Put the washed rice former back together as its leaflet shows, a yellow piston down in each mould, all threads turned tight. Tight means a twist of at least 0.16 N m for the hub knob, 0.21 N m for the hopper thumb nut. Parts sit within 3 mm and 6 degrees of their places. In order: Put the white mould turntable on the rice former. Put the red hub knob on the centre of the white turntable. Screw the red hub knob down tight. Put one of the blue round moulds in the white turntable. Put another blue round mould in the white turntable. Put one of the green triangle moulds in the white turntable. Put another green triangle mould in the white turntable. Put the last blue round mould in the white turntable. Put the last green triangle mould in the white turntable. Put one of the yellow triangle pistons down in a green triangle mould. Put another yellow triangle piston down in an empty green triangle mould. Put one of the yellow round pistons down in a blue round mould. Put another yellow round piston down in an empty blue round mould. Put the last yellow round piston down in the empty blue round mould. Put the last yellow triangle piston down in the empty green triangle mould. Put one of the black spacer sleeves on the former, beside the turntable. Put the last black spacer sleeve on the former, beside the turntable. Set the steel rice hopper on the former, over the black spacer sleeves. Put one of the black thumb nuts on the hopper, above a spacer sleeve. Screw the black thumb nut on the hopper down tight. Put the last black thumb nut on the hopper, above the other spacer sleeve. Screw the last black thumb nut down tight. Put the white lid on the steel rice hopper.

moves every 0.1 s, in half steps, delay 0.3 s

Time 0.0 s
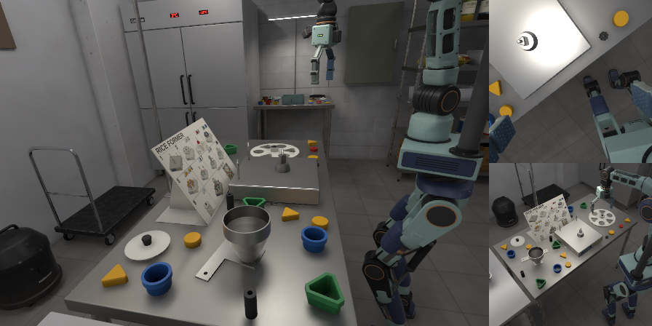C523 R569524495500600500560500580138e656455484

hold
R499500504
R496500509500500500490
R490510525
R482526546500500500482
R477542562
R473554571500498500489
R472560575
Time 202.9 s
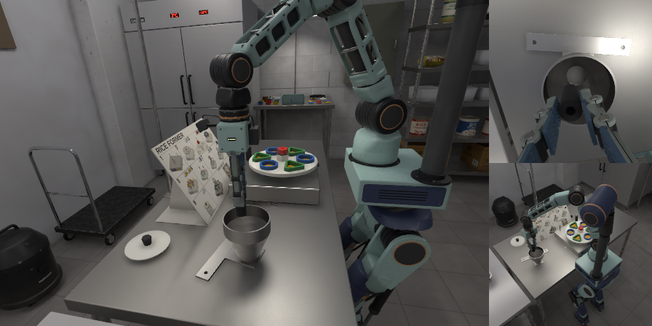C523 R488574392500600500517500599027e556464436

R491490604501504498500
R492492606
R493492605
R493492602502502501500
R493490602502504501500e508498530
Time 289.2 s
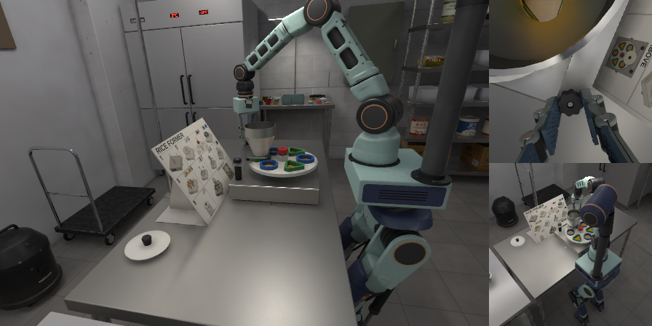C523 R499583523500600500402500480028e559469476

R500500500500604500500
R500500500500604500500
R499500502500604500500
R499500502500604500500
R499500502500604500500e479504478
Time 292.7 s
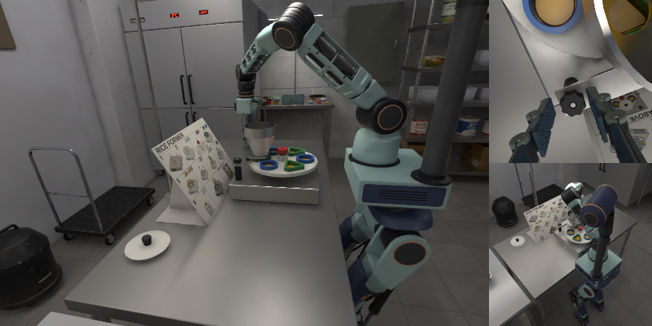C523 R499583523499600500465500406044e532482447

R500502500500450500500
R501500498500418500500
R500498500500398500500
R500500500502392501500e521480519
R500500500502390501500
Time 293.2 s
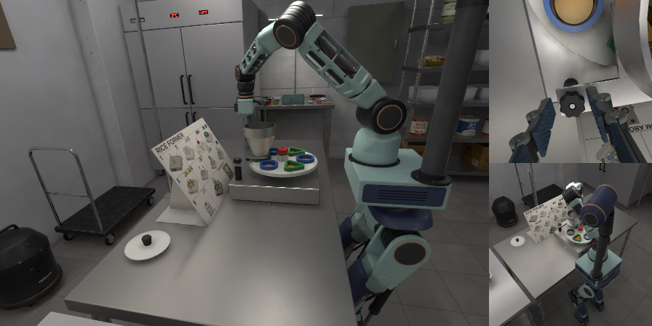C523 R499583523500600500503500400044e534480449

R500500500500392500500
R500498500500390500500
R499498502500390500500
R501500498500392500500
R500500500500392500500
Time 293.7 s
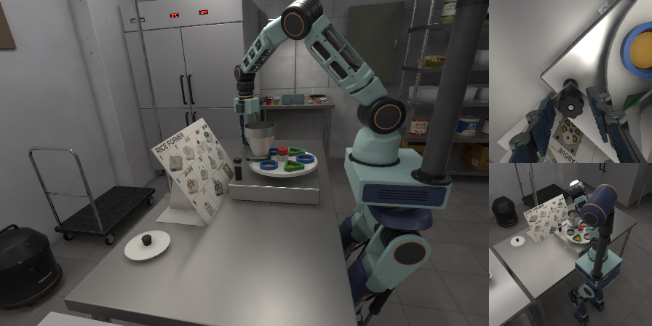C523 R499583523500600500592500460044e541475455

R500500500500392500500
R500500500499390502500
R500500500499390502500
R500498500500390500500
R500500500502390501500e515496513
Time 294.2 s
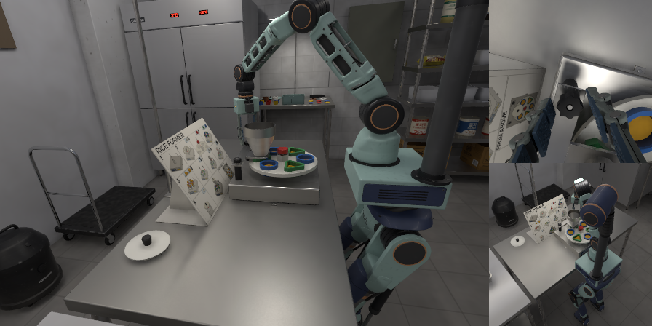C523 R499583523500600500588500548044e547472462

R500500500502390501500
R500500500500394500500
R500498500500392500500
R500500500500392500500
R500500500500390500500
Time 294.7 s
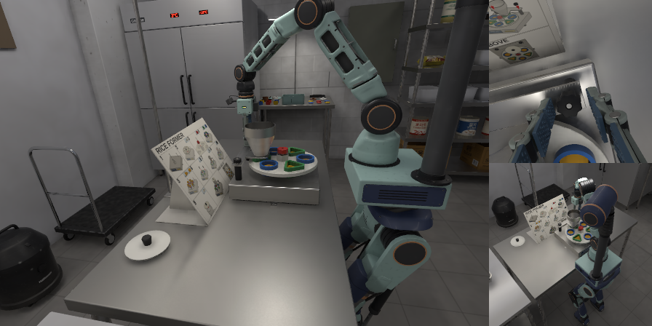C523 R499583523500600500504500600044e552470467

R500500500500392500500
R500500500500392500500
R500500500502390501500
R500500500502390501500
R500500500500392500500
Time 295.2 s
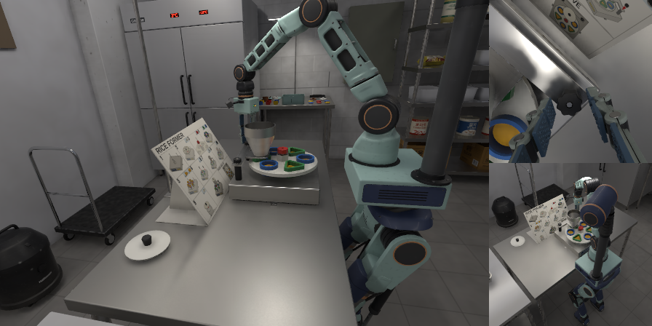C523 R499583523500600500416500555044e556470472

R500500500500392500500
R500500500500416500500
R500500500500460500500
R498500499500490500500
hold
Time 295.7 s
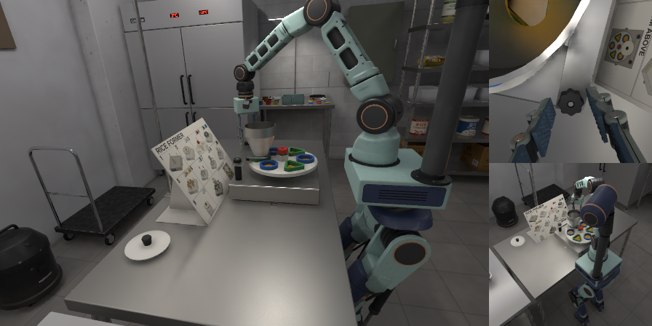C523 R499583523500600500407500463044e561470477

R500500500500502500460
R500500500500502500460
R500500500499500502460
R500500500500500500465
R502500501500500500500
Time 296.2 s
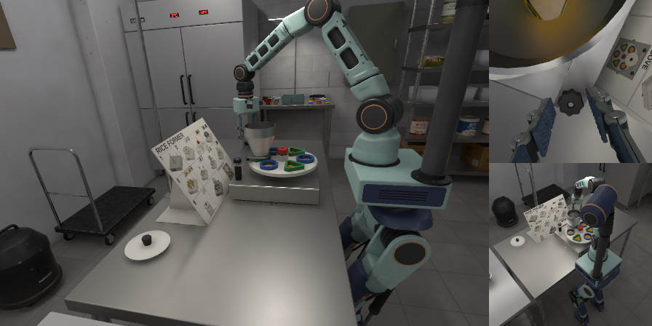C523 R499583523500600500409500459035e561470478

hold
hold
hold
R502500501500544500500
R502500501500588500500
R502500501500602500500e482498477
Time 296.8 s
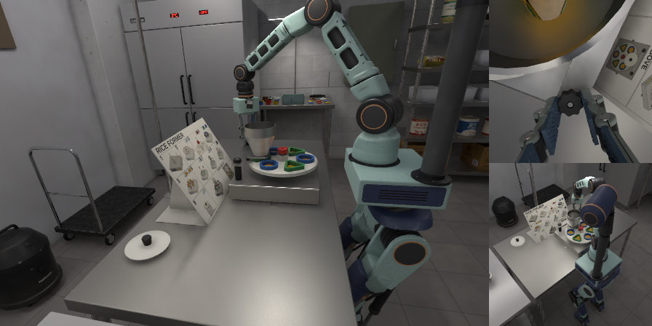C523 R499583523500600500409500459028e561470478

R502500501500604500500
R500500500500604500500
R500500500500604500500
R499500502500604500500
R499500502500602500500
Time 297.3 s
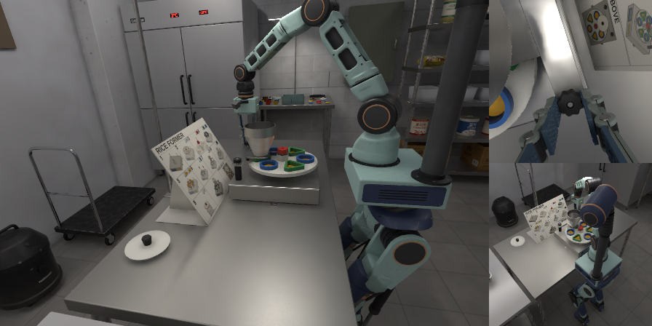C523 R499583523500600500411500546028e557469473

R499500502500604500500
R499500502500604500500
R499500502499606502500
R498500503499604502500
R499500504498602499500
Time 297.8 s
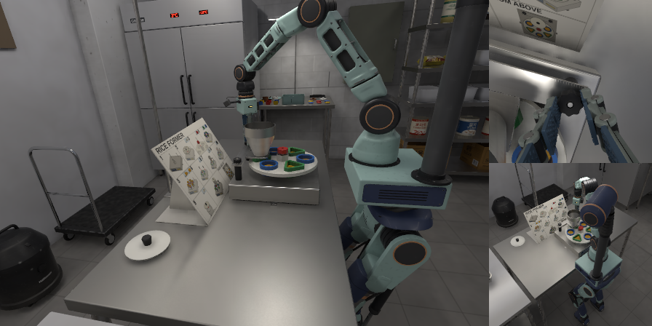C523 R499583523500600500489500599028e553470468

R499500504498602499500e478510480
R499500504500606500500
R499500504500604500500
R499500504500606500500
R501500506500604500500
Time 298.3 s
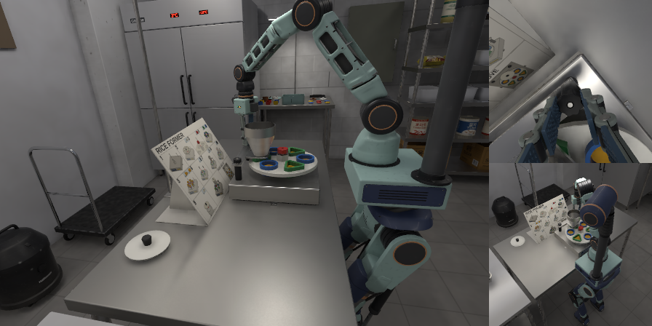C523 R499583522500600500576500565028e548472462

R501500506500604500500
R501500506500604500500
R501500506501602498500e474514475
R503500507501602498500
R503500507501606498500
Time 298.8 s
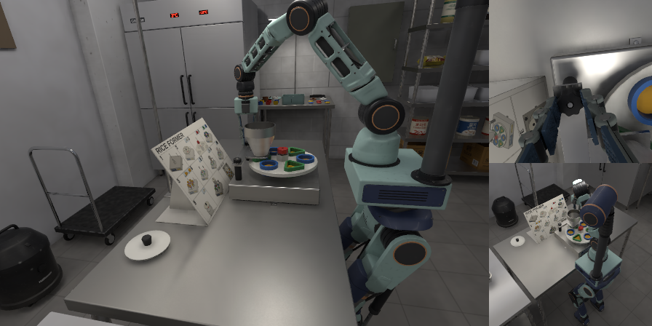C523 R499583522499600499596500472028e543474457

R504500505499606497500
R504500505499606497500
R504500505499604497500
R504500505499604497500e470528477
R504500505499598497500
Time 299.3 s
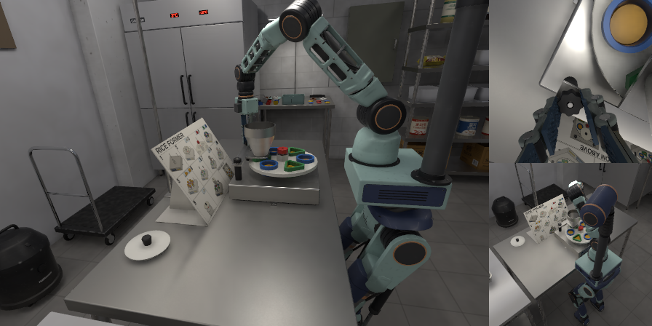C523 R498583522499600500531500405028e536478451

R504500505499562497500
hold
hold
hold
R505500503500500500515
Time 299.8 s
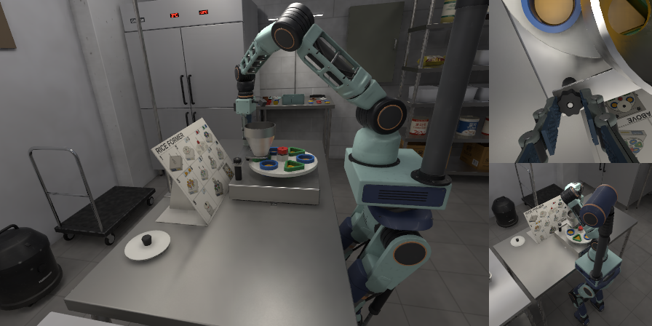C523 R498583523499600500465500406028e531483447

hold
hold
hold
hold
hold
R500502500500490500500
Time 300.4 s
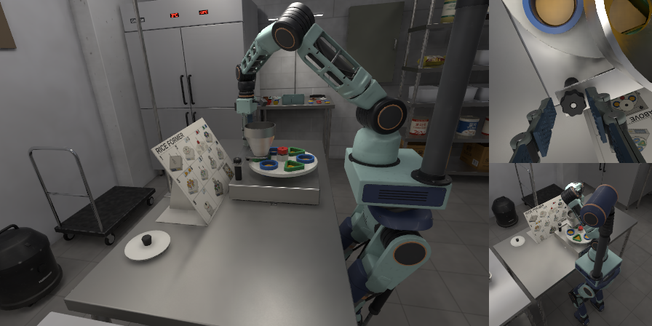C523 R499583523499600500465500406044e532482447

R498502499500474500500
R500502500500448500500
R500500500500418500500
R500500500500398500500
R500500500500394500500
